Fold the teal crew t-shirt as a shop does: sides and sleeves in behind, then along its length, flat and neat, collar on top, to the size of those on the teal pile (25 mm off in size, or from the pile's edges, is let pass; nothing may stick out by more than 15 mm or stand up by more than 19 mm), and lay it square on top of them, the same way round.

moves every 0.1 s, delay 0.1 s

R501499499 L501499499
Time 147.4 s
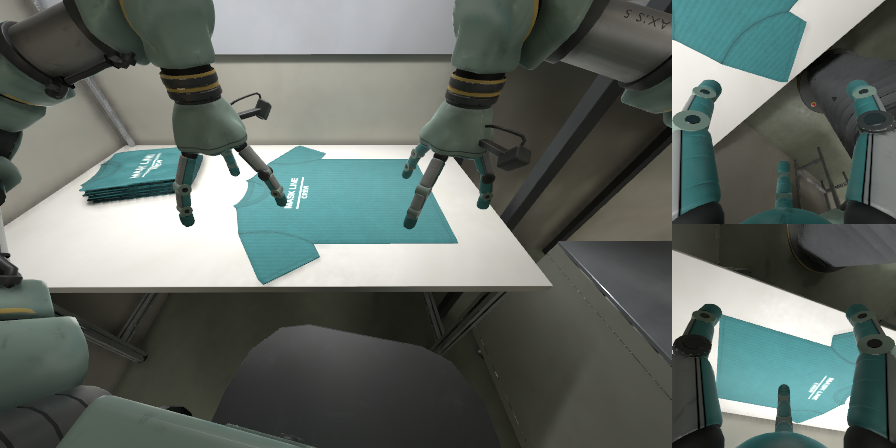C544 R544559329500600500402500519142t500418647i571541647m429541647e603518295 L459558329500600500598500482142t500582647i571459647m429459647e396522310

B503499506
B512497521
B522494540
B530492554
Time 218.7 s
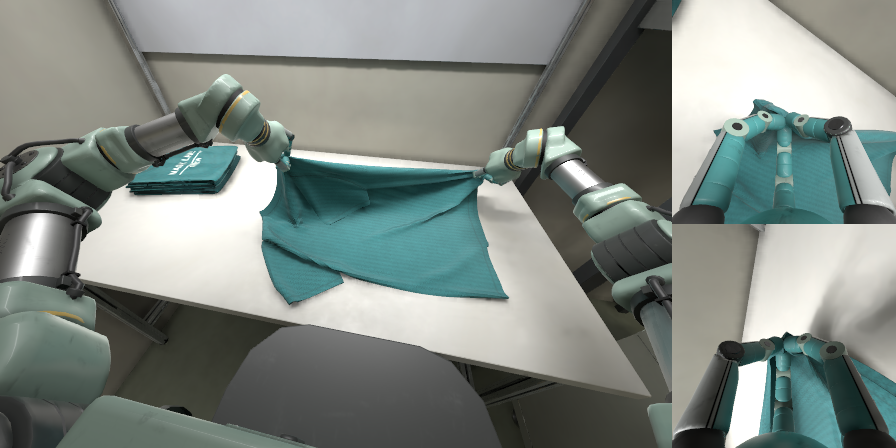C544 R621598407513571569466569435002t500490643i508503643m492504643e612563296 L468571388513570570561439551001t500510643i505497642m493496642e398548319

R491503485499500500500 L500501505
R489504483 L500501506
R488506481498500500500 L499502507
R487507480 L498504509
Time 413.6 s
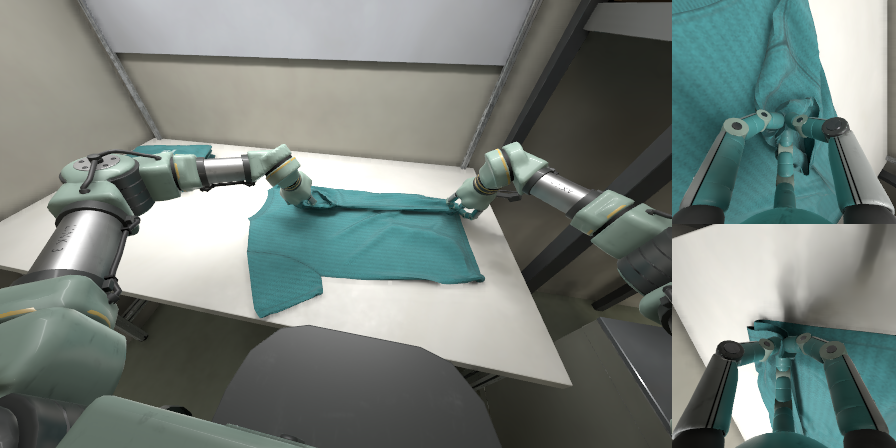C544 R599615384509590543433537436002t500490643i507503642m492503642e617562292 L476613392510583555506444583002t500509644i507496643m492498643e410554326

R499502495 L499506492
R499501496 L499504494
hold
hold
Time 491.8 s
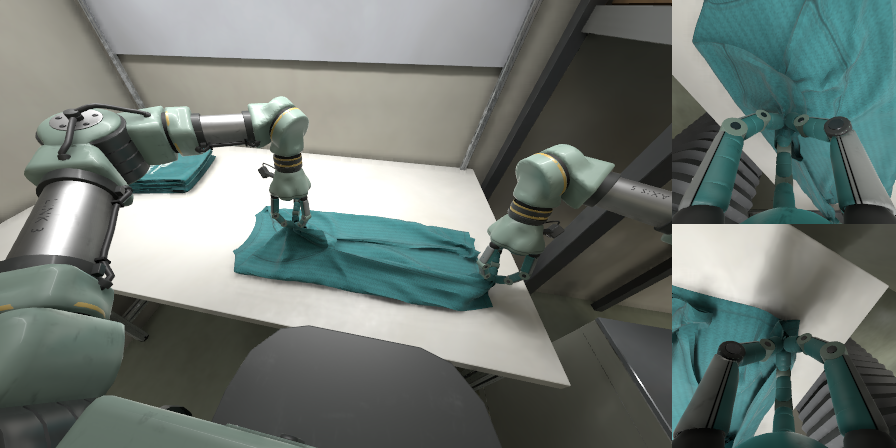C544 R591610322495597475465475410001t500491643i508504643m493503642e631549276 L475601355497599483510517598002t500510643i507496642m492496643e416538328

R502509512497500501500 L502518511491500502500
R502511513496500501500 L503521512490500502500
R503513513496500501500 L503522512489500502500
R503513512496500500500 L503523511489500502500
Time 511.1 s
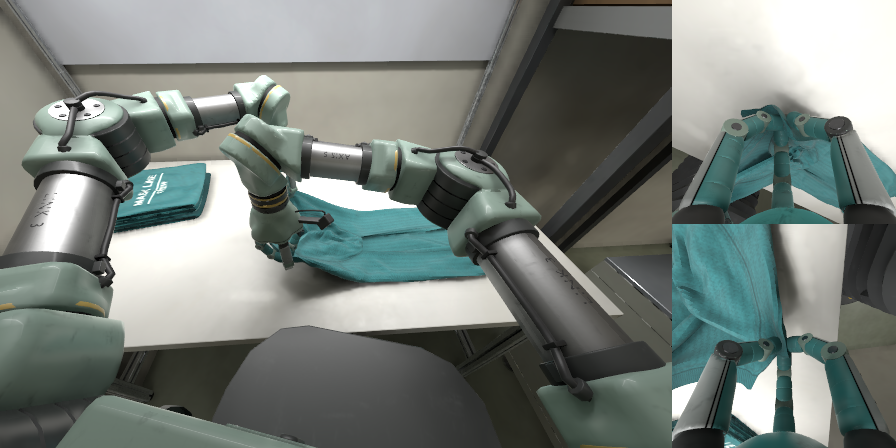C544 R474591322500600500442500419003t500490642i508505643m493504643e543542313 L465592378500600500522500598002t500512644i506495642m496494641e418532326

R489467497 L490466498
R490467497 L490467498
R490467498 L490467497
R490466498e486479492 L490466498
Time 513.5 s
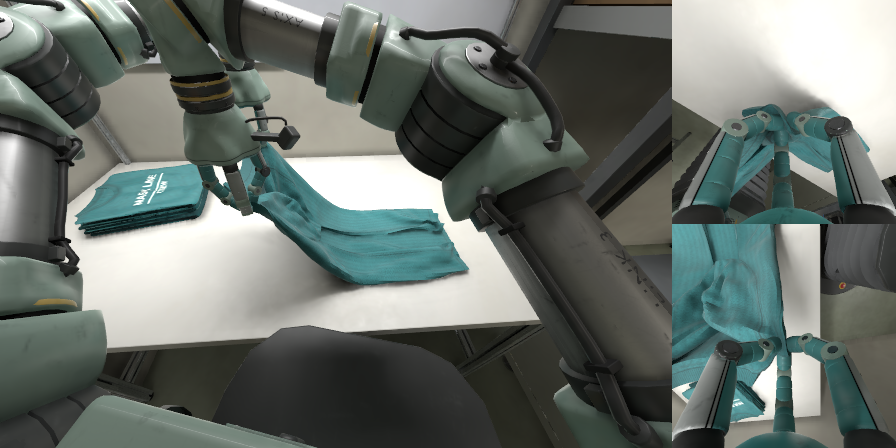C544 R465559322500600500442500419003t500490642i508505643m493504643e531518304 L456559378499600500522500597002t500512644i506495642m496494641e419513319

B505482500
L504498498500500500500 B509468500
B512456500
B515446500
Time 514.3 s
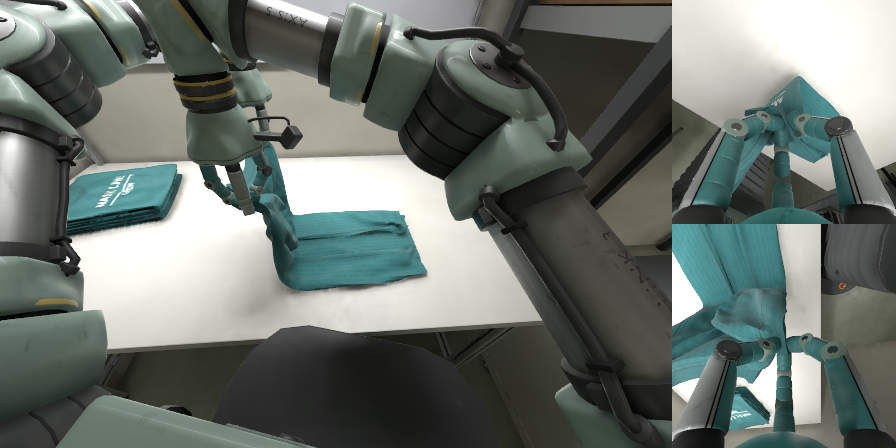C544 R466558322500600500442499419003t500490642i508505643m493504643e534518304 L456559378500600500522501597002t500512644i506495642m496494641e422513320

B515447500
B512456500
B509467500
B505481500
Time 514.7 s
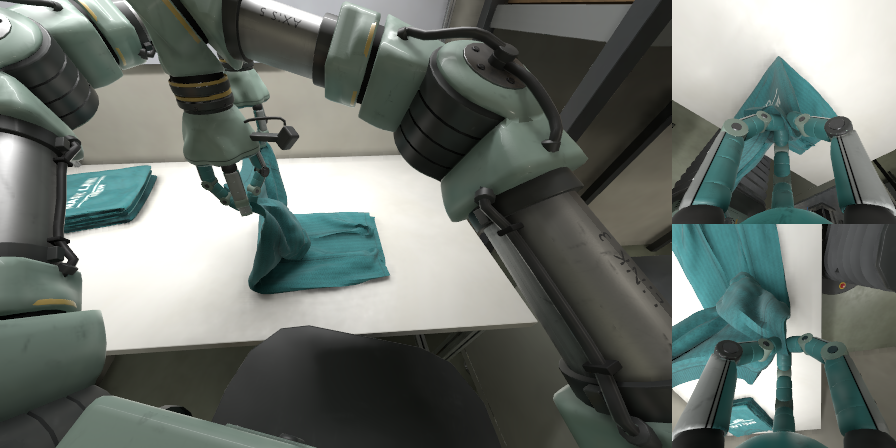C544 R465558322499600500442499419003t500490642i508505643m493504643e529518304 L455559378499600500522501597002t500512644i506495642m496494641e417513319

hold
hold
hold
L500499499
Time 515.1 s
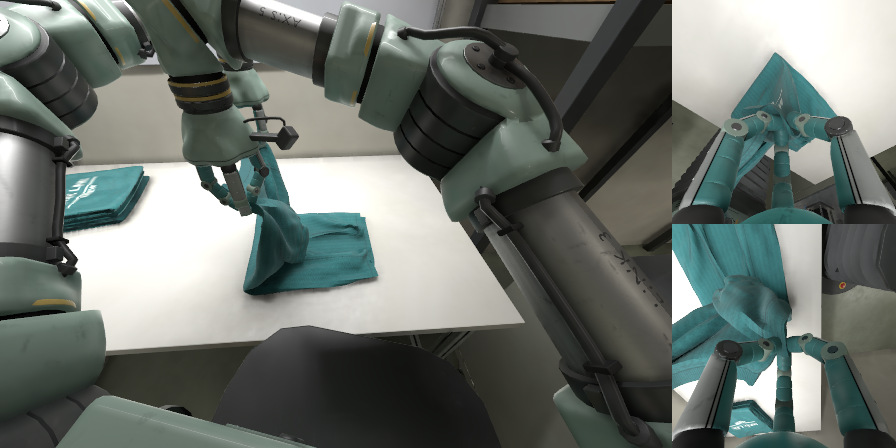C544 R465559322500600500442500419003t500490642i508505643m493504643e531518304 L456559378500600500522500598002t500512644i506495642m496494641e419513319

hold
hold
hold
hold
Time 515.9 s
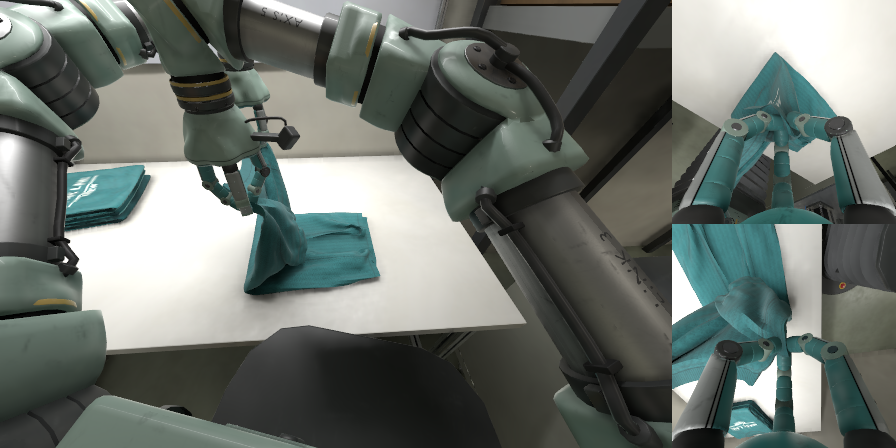C544 R465559322500600500442500419003t500490642i508505643m493504643e531518304 L456559378500600500522500597002t500512644i506495642m496494641e419513319

hold
hold
hold
hold
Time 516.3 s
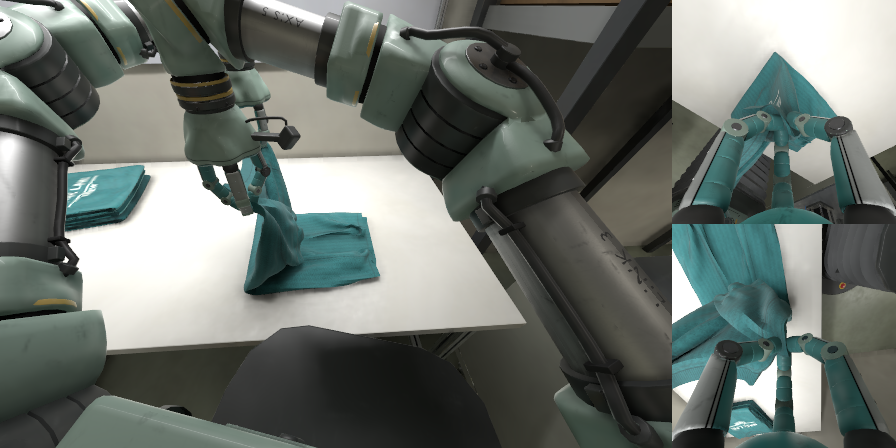C544 R465559322500600500442500419003t500490642i508505643m493504643e531518304 L456559378500600500522500597002t500512644i506495642m496494641e419513319

hold
hold
hold
hold
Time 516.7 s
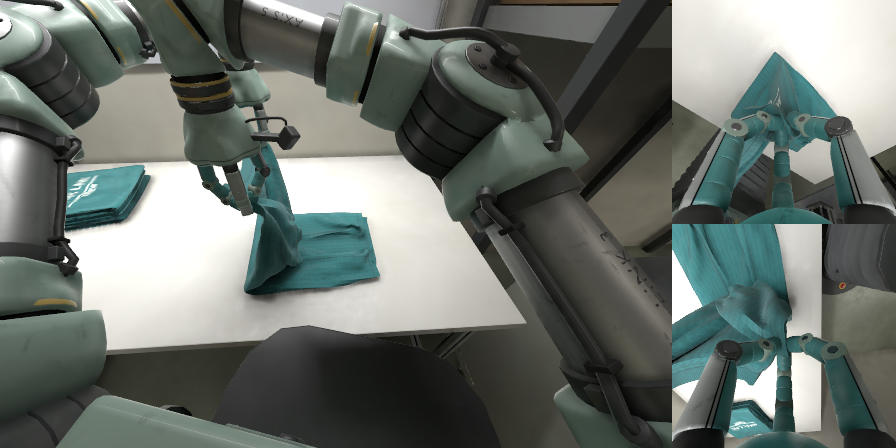C544 R465559322500600500442500419003t500490642i508505643m493504643e531518304 L456559378500600500522500597002t500512644i506495642m496494641e419513319

hold
hold
hold
hold
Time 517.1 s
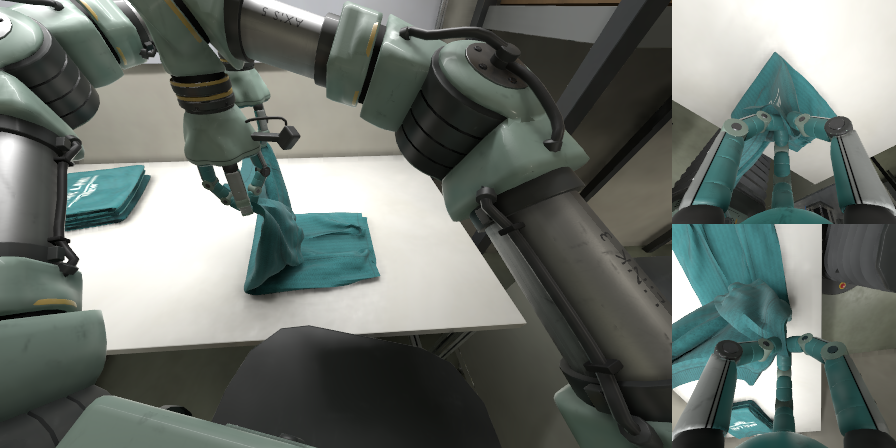C544 R465559322500600500442500419003t500490642i508505643m493504643e531518304 L456559378500600500522500597002t500512644i506495642m496494641e419513319

hold
hold
hold
hold
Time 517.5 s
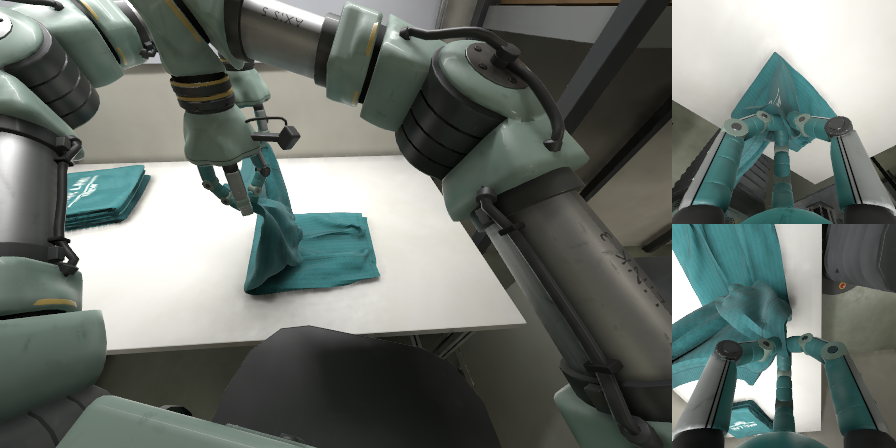C544 R465559322500600500442500419003t500490642i508505643m493504643e531518304 L456559378500600500522500597002t500512644i506495642m496494641e419513319

hold
hold
hold
hold
hold
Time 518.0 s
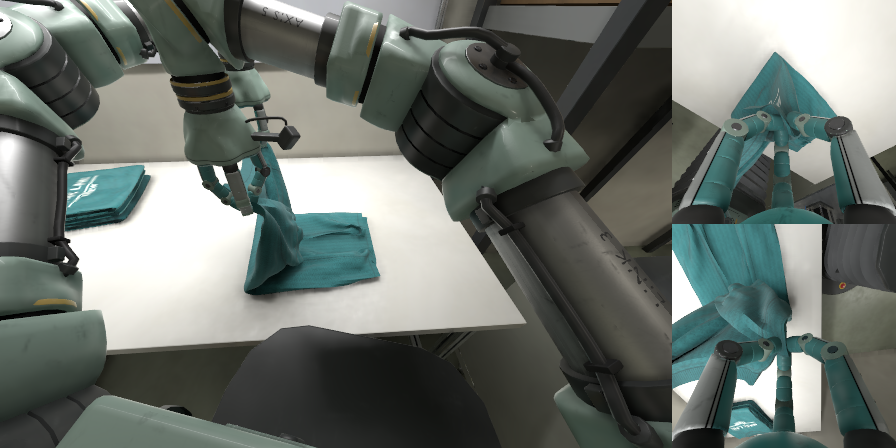C544 R465559322500600500442500419003t500490642i508505643m493504643e531518304 L456559378500600500522500597002t500512644i506495642m496494641e419513319

hold
R502500501 L502500500
R503501503 L504501503
R505504508500500501500 L507504507501500501500
R507506512500500502500 L509506511
R510510515500501503500 L513509515501500503500
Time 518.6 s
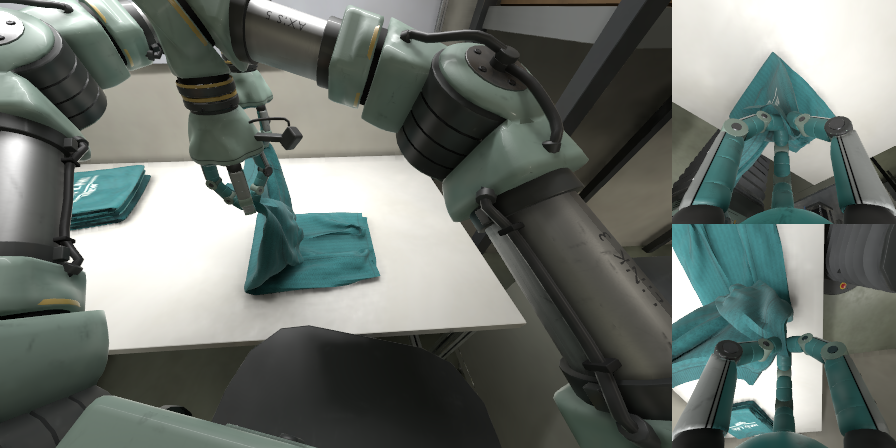C544 R466560324499600500442499419003t500490642i508505643m493504643e532519305 L458560380499600500522500597002t500512644i506495642m496494641e422514321

R513514517500501503500 L516513516501500503500
R515517517500500504500 L519517517502500504500
R517520517500500504500 L520519516502500505500
R518522515500500504500 L521521514502500505500
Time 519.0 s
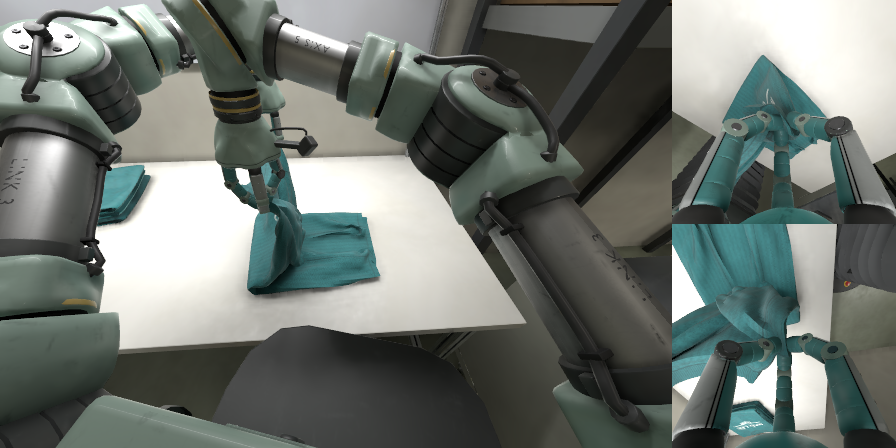C544 R470565330495600499442496419003t500490642i508505643m493504643e538524308 L463566386495600501522500597002t500512644i506495642m496494641e430517325

R519523513500500504500 L521522512502500506500
R520523509500500504500 L522523508502500505500
R521523505500500505500 L523523505502500505500
R522523503500500504500 L524523502502500505500
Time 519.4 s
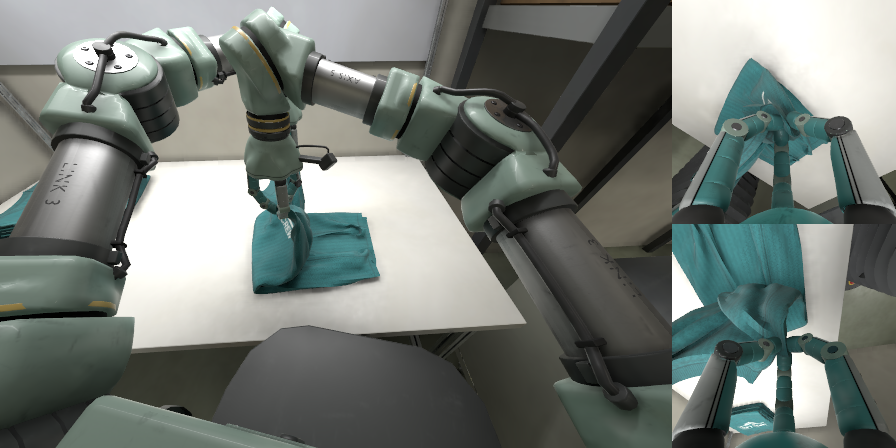C544 R477575335489599499442493419003t500490642i508505643m493505643e546532312 L470575390488599503522500598002t500512644i506495642m496494641e439521328

R523523501500500504500 L524523501502500505500
R523522501500500504500 L524522500502500505500
R523522500500500504500 L524521500502500504500
R521519500500500503500 L521519500502500504500
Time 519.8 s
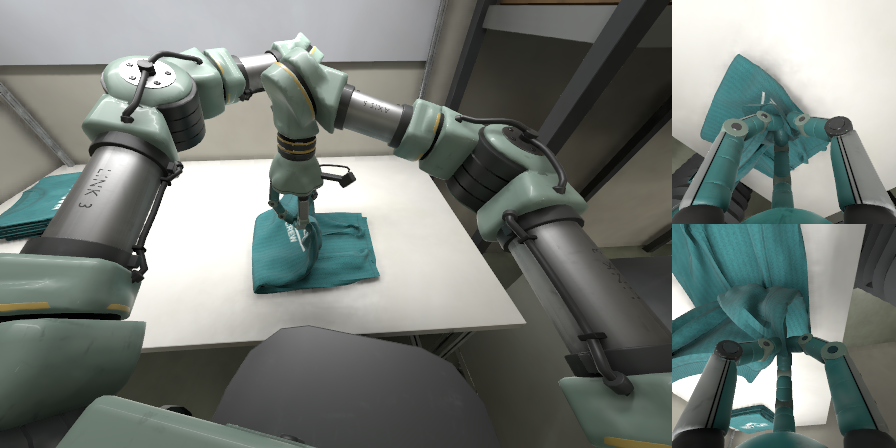C544 R484582335485599499442490419003t500490642i508505643m493505643e556540314 L478582391483598505522499598002t500512644i506495642m496494641e446525330

R518516500500500502500 L518515499
R513510500500500502500 L513511499501500502500
R509507499 L509506498
L505503498
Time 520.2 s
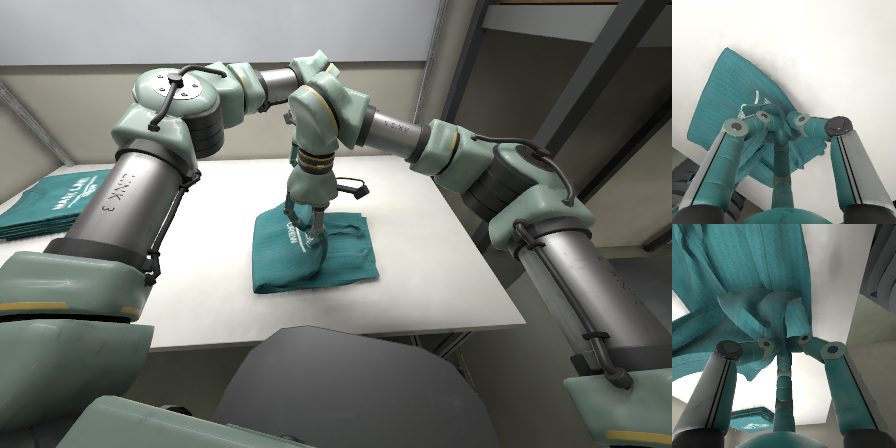C544 R488586336483599499442489419003t500490642i508505643m493505643e562545315 L482586391481598506522499598002t500512644i506495642m496494641e450528331

hold
hold
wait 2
R503499497 L502499496500500501500
R505499494500500501500 L505499493500500502500
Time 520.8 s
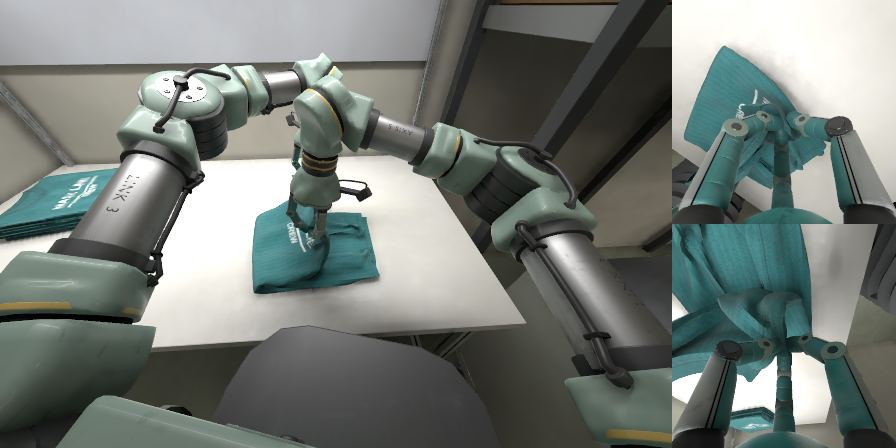C544 R489587336483599499442489419003t500490642i508505643m493505643e563545315 L482587391481598506522499598002t500512644i506495642m496494641e451528331

R510501489500500502500e512512500 L509500488
R515503485 L514502484500500502500
R520505483500500503500 L519505482501500503500
R524508485500500503500 L523508484501500503500
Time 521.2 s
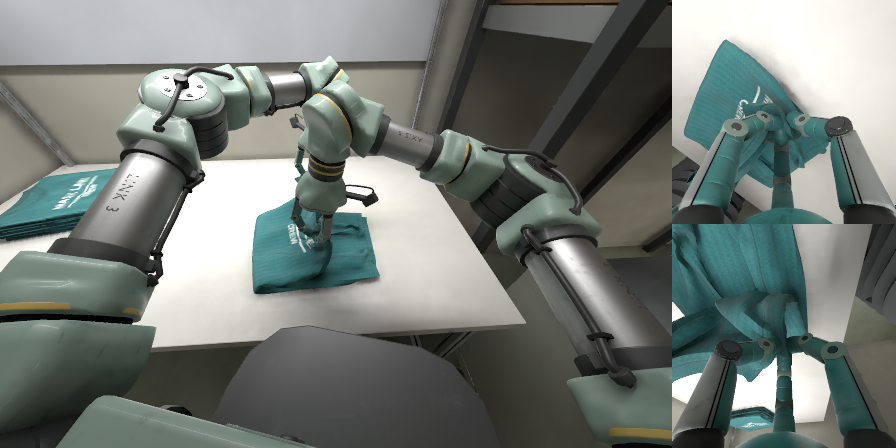C544 R493588331480598499443488419003t500490642i508505643m493505643e569549314 L487588387477597506522499598002t500512644i506495642m496494641e452527331

R526512488499500504500 L526512487502501504500
R528516492499499504500 L527516492502501504500
R528519494 L527520494502501504500
R528521496499500503500 L527521496503500504500
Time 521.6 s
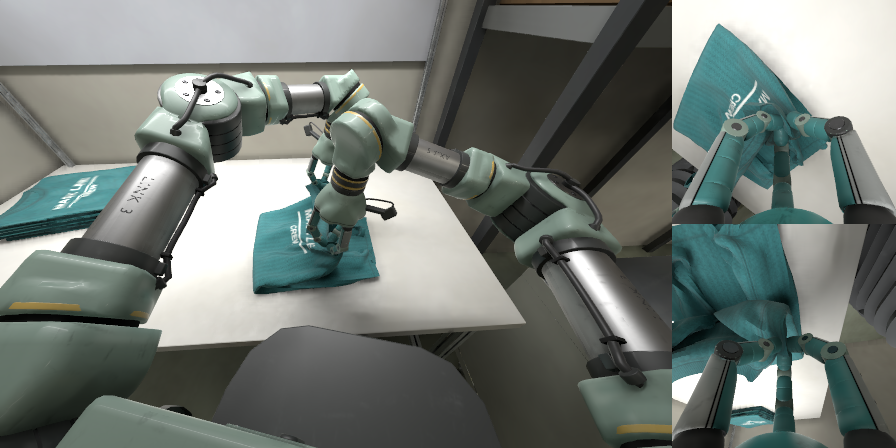C544 R501593329477597498444485419003t500490642i508505643m493505643e579556312 L495593385474596508523498597002t500512644i506495642m496494641e458530332

R528522498500500503500 L527522498504500504500
R528522499500500504500 L527521499504500504500
R527521501500500504500 L527521500504500503500
R526520501500500504500 L526520501504500503500i474516476
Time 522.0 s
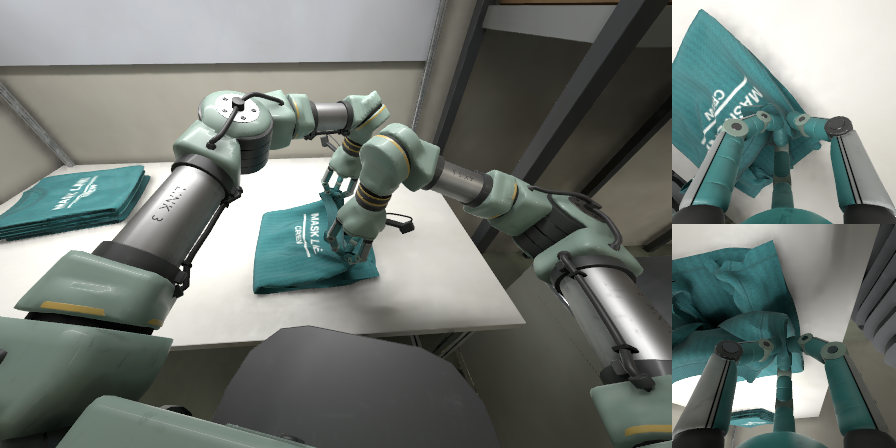C544 R510601329473596498444483419003t500490642i508505643m493505643e590563309 L503601385469594512523495597002t500512644i506495642m496494641e469535331

R524518502 L524518502504501503500
R520515502500500502500 L520515502504501503500
R515511502500500502500 L514510501
R510507501i471483474 L509507500502500501500
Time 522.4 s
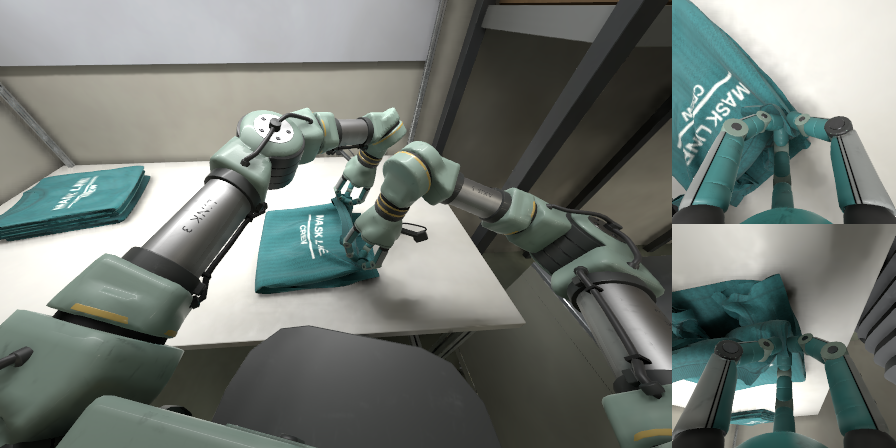C544 R517606330470595498445481419003t500490642i508505643m493505643e597568305 L511606386466593516524492597002t500512644i506496642m496494641e478541330

hold
hold
hold
R499499499
hold
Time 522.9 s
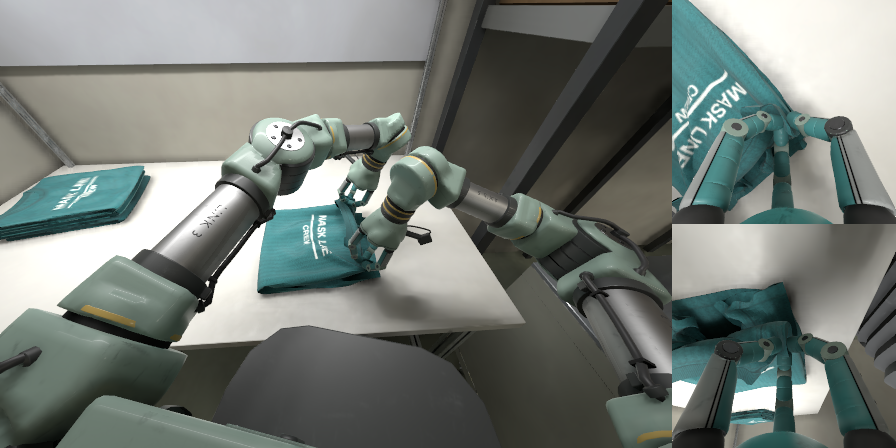C544 R518607330469595498445480419003t500490642i508505643m493505643e598569304 L512607386466593516524492597002t500512644i506496642m496494641e480542329

hold
hold
hold
R498499499 L498499498
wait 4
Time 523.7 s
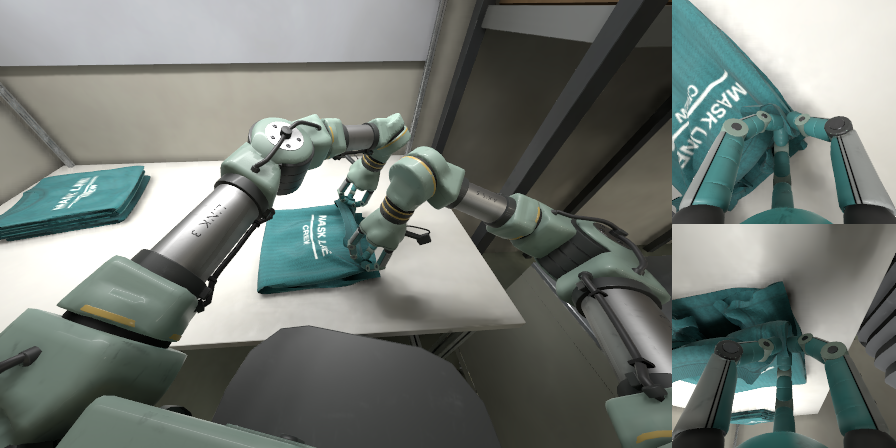C544 R518608330469595498445480419003t500490642i508505643m493505643e598569304 L512608386466593516524492597002t500512644i506496642m496494641e480542329

R499499499 L498498498
R498499499 L496498498 B500498500
R495499499 L494498498 B501496500
R493499498 L492499498 B502494500
R491499498 L491499498 B502493500
R489499498 L488499498 B502491500
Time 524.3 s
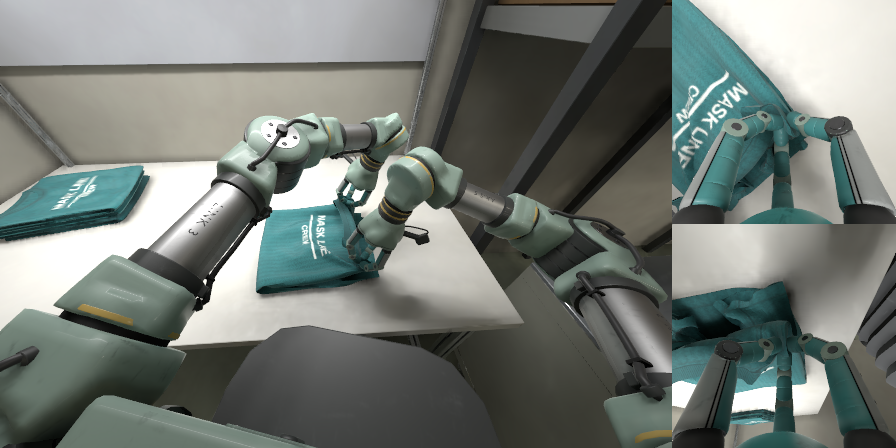C544 R516608330469595498445480419003t500490642i508505643m493505643e596569305 L510608386466593516524492597002t500512644i506496642m496494641e477541330

R486498498 L486498498 B503489500
R484498498 L484498497 B503487500
R484499498 L483499498 B504486500
R482499498 L482499497 B504485500
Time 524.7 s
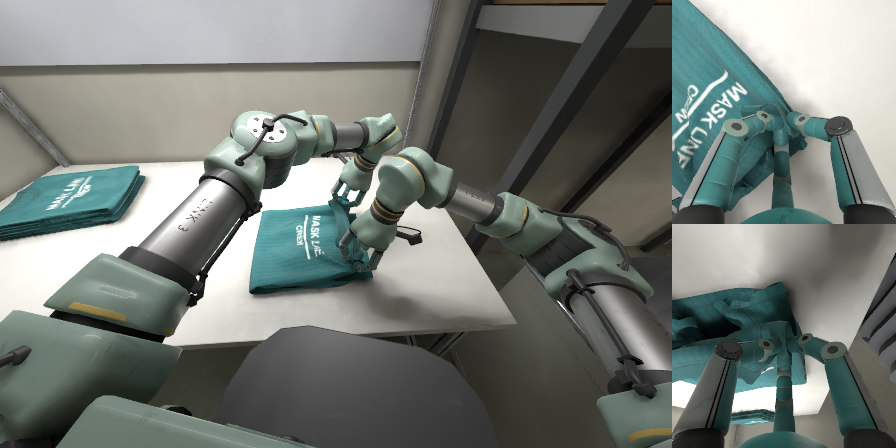C544 R511608330469595498445480419003t500490642i508505643m493505643e592570307 L505608386466593516524492597002t500512644i506496642m496494641e471540332

R481499498 L480498497 B504484500
R479499498 L479499497 B504484500
R479498497 L478498497 B504483500
R478498497 L478499497 B504483499
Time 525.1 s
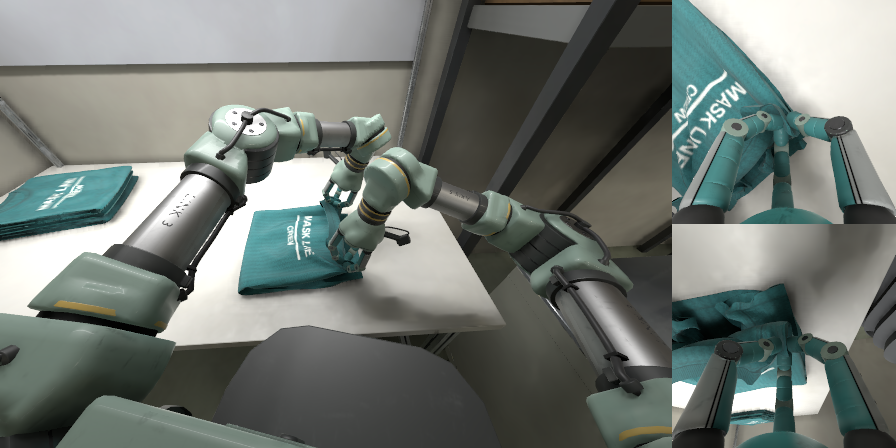C544 R505608330469595498445480419003t500490642i508505643m493505643e587570309 L498607385466593517524491597002t500512644i506496642m496494641e464538333

R479498498 L479499497 B504483500
R480499497 L480498497 B504484500
R480499498 L479498498 B504485500
R481499498 L480499498 B504485500
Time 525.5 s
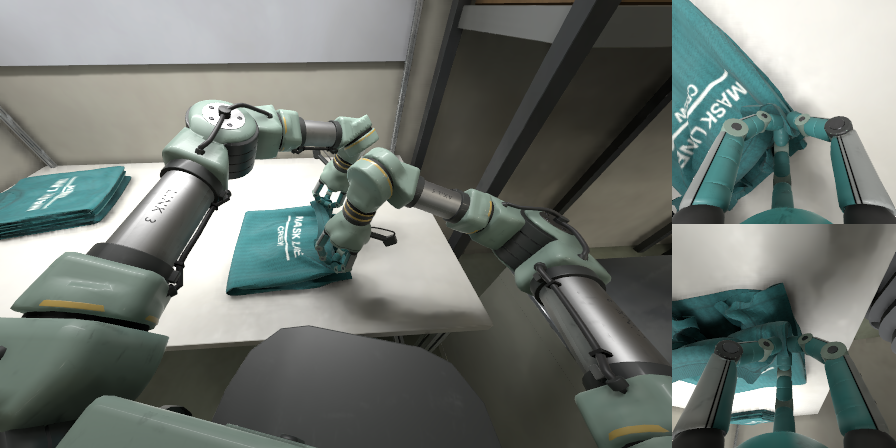C544 R499608329469595498445480419003t500490642i508505643m493505643e581569311 L492607385466593517524491597002t500512644i506496642m496494641e457537333

R482499498 L481499498 B504486500
R484499498 L484499498 B503487500
R486499498 L487498497 B503489500
R488498497 L488498497 B502491500
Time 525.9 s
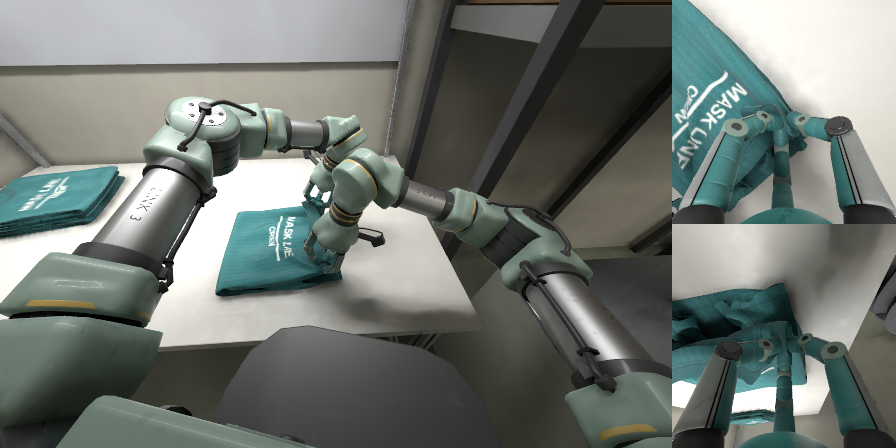C544 R492608329469595498445480419003t500490642i508505643m493505643e575569312 L486608384466593516524492597002t500512644i506496642m496494641e451536333

R490498498 L490498498 B502493500
R492499498 L492499499 B501495500
R494499498 L494498499 B501496500
hold
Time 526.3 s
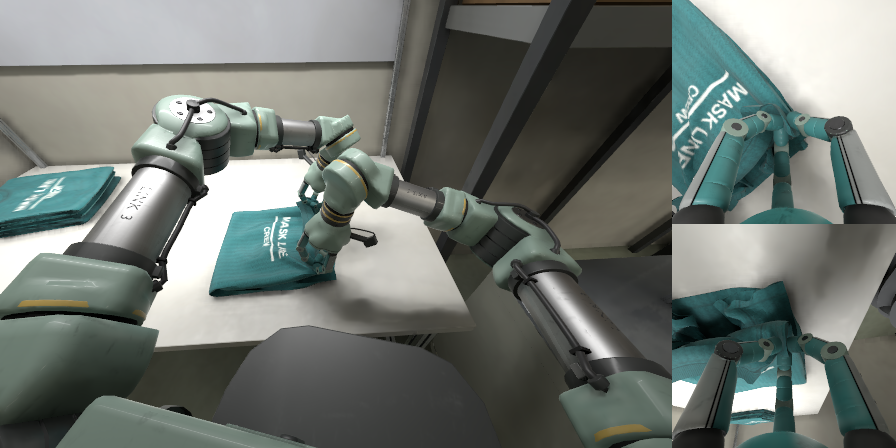C544 R490607329469595498445480419003t500490642i508505643m493505643e573569312 L483608384466593516524492597002t500512644i506496642m496494641e448535333

hold
hold
hold
hold
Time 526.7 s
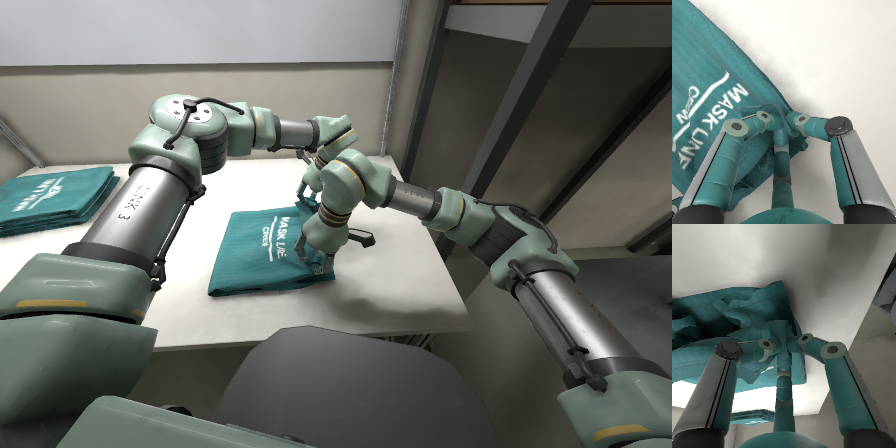C544 R489608328469595498445480419003t500490642i508505643m493505643e573569312 L483607384466593516524492597002t500512644i506496642m496494641e448535333

Re503496500
Re504483502
Re508472502
Re508465502
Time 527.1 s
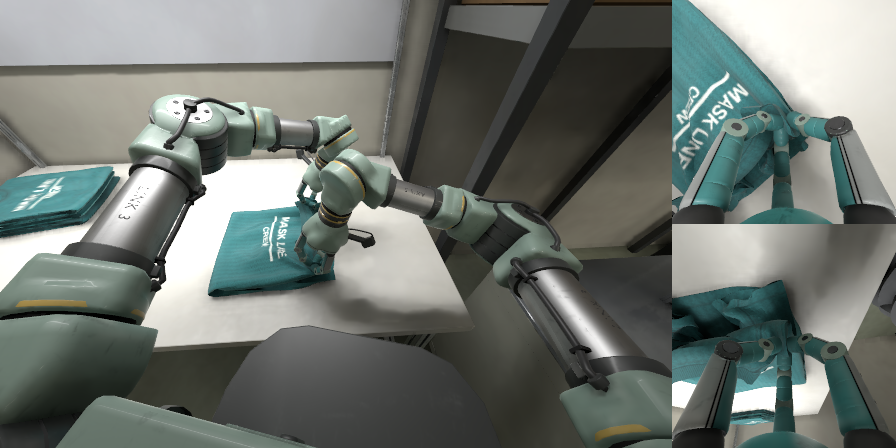C544 R489608328469595498445480419003t500490642i508505643m493505643e574565313 L483607384466593516524492597002t500512644i506496642m496494641e448535333

Re505460502
Re504459501 Le502504500
Re501460500
Re499465499
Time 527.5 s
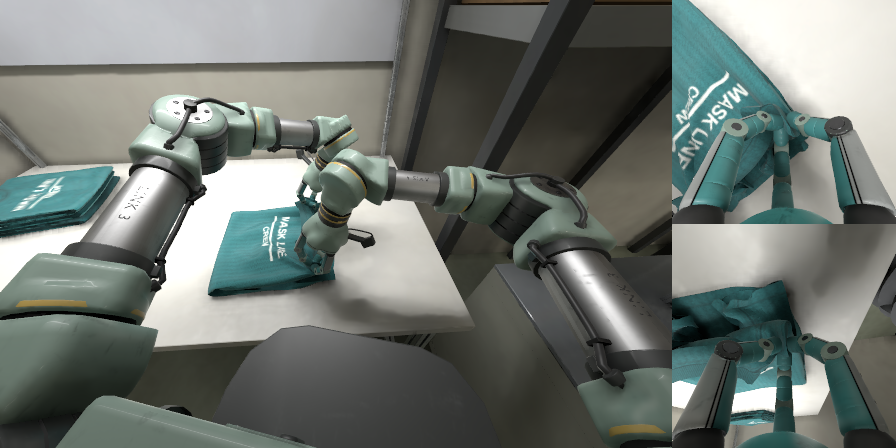C544 R489607328469595498445480419003t500490642i508505643m493505643e575551313 L483607384466593516524492597002t500512644i506496642m496494641e448535333

hold
hold
hold
hold
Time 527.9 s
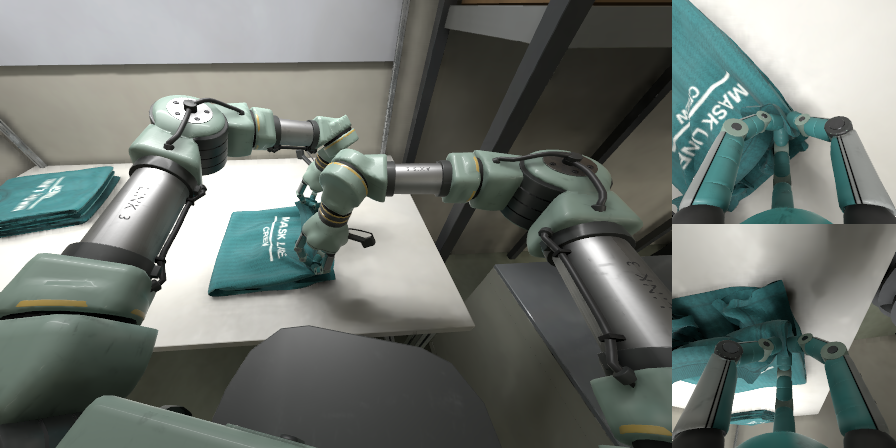C544 R489607328469595498445480419003t500490642i508505643m493505643e575546313 L483607384466593516524492597002t500512644i506496642m496494641e448535333

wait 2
R501499499500500502500 L500498498501500501500
R502499499500500503500 L501499499501500502500
R503499499500500506500 L502499499502500505500
R504498499500500509500 L504499499502500508500
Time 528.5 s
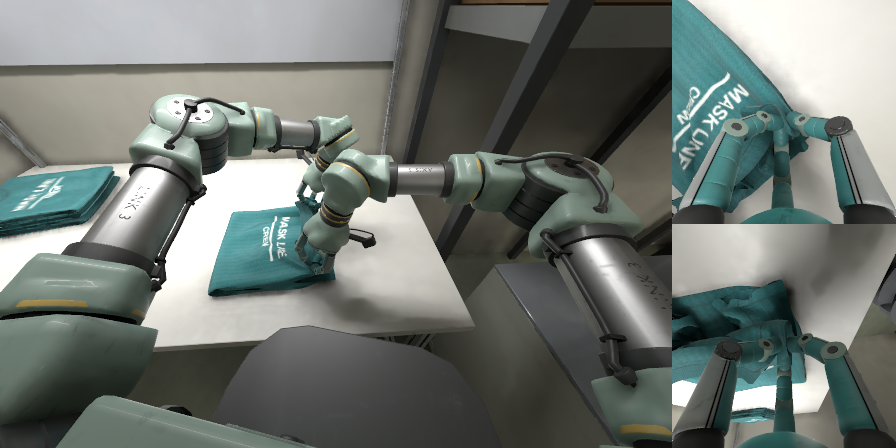C544 R489608329467594498445479419003t500490642i508505643m493505643e577547313 L483607384464592517524491597002t500512644i506496642m496494641e449535333

R505498499500500513500 L505498499504499512500
R505498500501501516500 L506497499504499514500
R506498500501501518500 L506497500505499516500
R506499500501501519500 L506498500505499516500
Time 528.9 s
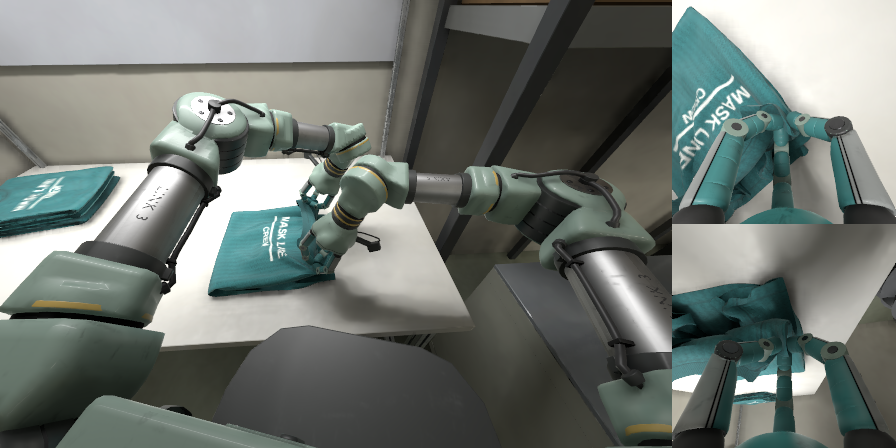C544 R490607329449586499450469419003t500490642i508505643m493505643e586555310 L484607385449584521524491597002t500512644i506496642m496494641e458535333

R506499500502500520500 L506498500505500517500
R505499500502500520500 L505499499505500517500
R504498499503501520500 L505498499504499518500
R504498499503501520500 L505498499504499518500
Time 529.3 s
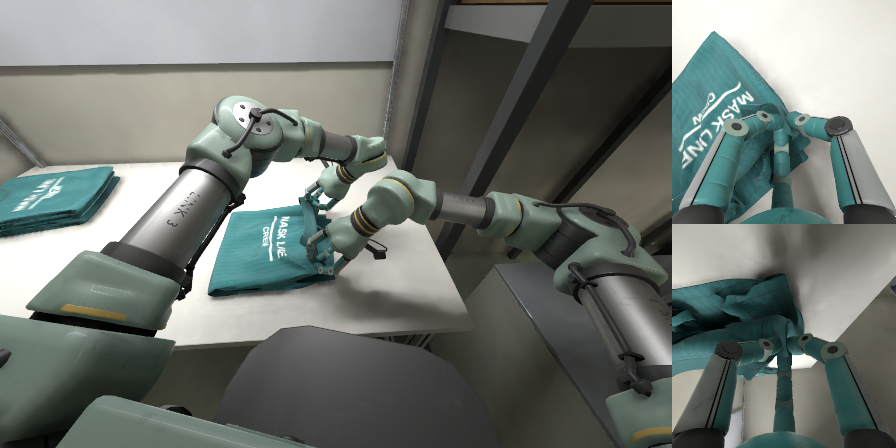C544 R491607329433575500457461419003t500490642i508505643m493505643e596567305 L485607385435572524526491596002t500512644i506496642m496494641e471536331

R504498499503501521500 L505497500504499519500e541524491
R505498500503501521500 L505497500505499518500e538527491
R505498500503502519500 L504498500504499517500e533529490
R504499500503502516500 L503498499504499514500e527527492
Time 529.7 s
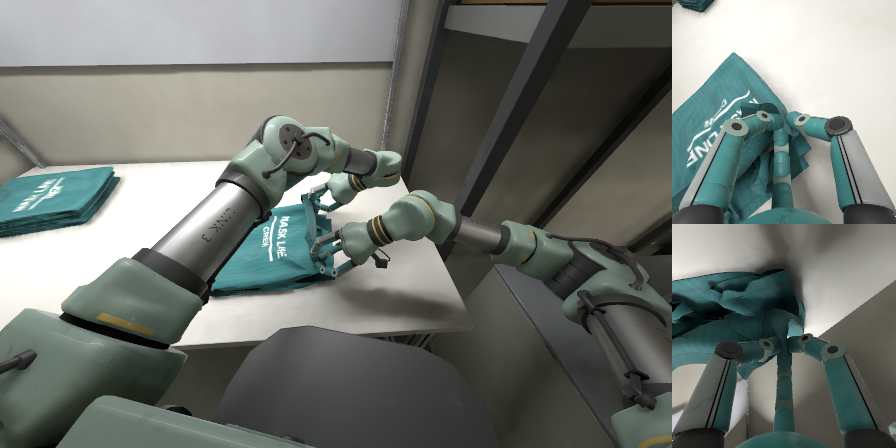C544 R493606330417555504466454418003t500490642i508505643m493505643e604580298 L486606386420555526526492596002t500512644i506496642m496494641e483543328

R502499499503501512500 L502498499503500511500
R501499499502501508500 L500498498502500507500
L499498499501500504500
hold
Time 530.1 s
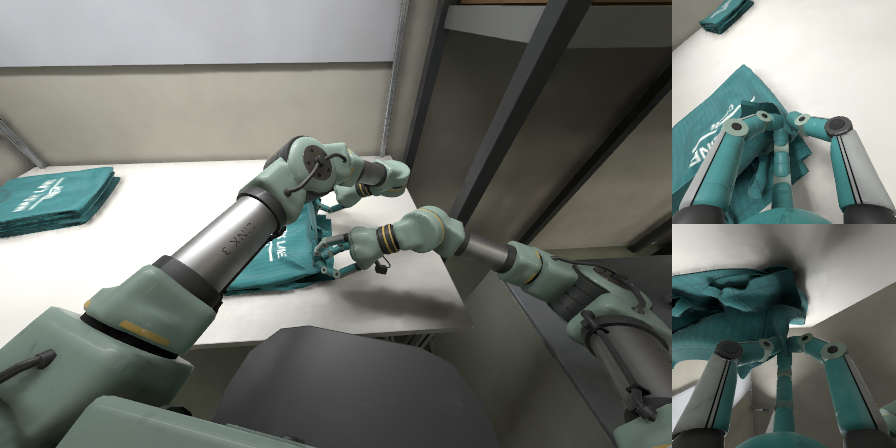C544 R493606330412547506469453417003t500490642i508505643m493505643e606586293 L487605386416547527527492596002t500512644i506496642m496494641e488548327

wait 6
Ri472483475m528483474 Lt500475484i474516477m524517478
Rt500513492i480488484m520488484 Lt500483490i482511486m516513487
Rt500498500i498499497m501498497 Lt500500498i500501498m498502499
Rt500486504i512507503m487507503 Lt500512502i514493504m484494505
Rt500484504i514508503m485508503 Lt500513502i517491504m481493505
